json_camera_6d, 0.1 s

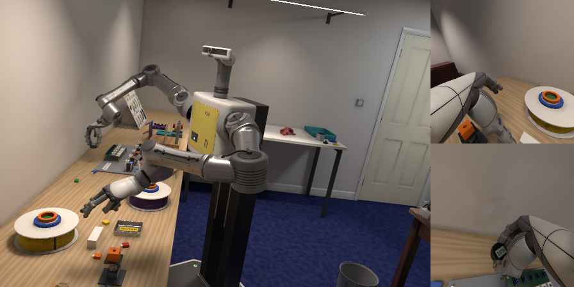R -676 0 1786, -15 95 27, -88 -25 40, 38, tips 14 24 134, 26 78 135, 7 79 135, -11 47 60. L -371 212 1046, -61 73 30, 47 4 88, 104, tips 9 10 133, 25 -113 135, 7 -113 135, -11 -44 71. Base. Camera 1513, 14 -95 -27
{"right": {"position": [-0.676, 0.000, 1.786], "rotation": [-0.448, 0.180, -0.876, -0.882, -0.251, 0.400], "gripper": 0.038, "thumb": [0.014, 0.024, 0.134], "index": [0.026, 0.078, 0.135], "middle": [0.007, 0.079, 0.135], "ring": [-0.011, 0.047, 0.060]}, "left": {"position": [-0.371, 0.212, 1.046], "rotation": [-0.634, -0.680, 0.370, 0.472, 0.039, 0.881], "gripper": 0.104, "thumb": [0.009, 0.010, 0.133], "index": [0.025, -0.113, 0.135], "middle": [0.007, -0.113, 0.135], "ring": [-0.011, -0.044, 0.071]}, "base": [0.000, 0.000, 0.000]}

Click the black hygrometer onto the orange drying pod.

{"right": {"position": [-0.668, 0.014, 1.734], "rotation": [-0.378, 0.201, -0.904, -0.915, -0.226, 0.333], "gripper": 0.023, "thumb": [0.013, 0.040, 0.130], "index": [0.025, 0.071, 0.133], "middle": [0.007, 0.071, 0.133], "ring": [-0.011, 0.046, 0.060]}, "left": {"position": [-0.371, 0.212, 1.046], "rotation": [-0.633, -0.680, 0.370, 0.472, 0.039, 0.881], "gripper": 0.103, "thumb": [0.008, 0.009, 0.133], "index": [0.026, -0.113, 0.135], "middle": [0.007, -0.113, 0.135], "ring": [-0.011, -0.043, 0.071]}, "base": [0.000, 0.000, 0.000]}
